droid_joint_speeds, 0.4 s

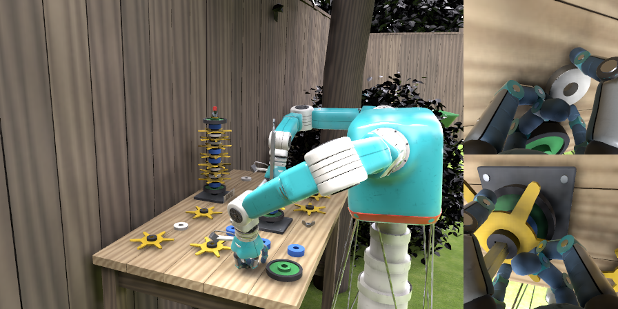R joints 93 23 -82 98 -93 69 50, 387 55 75, 0 20 -98, -72 -68 -14, 32, tips 0 -63 123, -11 0 104, 0 -18 79, -61 0 123. L joints 40 97 -64 116 -77 46 -11, 352 406 1, 7 -33 -94, 84 -49 23, 16, tips 0 47 124, -11 0 103, 0 17 79, -51 0 124. Torso joints 306. Base. Camera 24 1330 543, 37 -90 -22, -92 -39 1

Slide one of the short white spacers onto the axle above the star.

[0.00, 0.00, 0.00, 0.00, 0.00, 0.00, 0.00, 0.74, 0.000, 0.000, 0.000, 0.000, 0.000, 0.000, 0.000, 0.000, 0.000, 0.000, 0.000, 0.000, 0.00, 0.00, 0.00, 0.00, 0.00, 0.00, 0.00, 0.96, 0.000, -0.026, -0.010, 0.000, 0.000, 0.000, 0.000, 0.000, 0.000, 0.032, 0.000, -0.003, 0.000, 0.000, 0.000, 0.000]
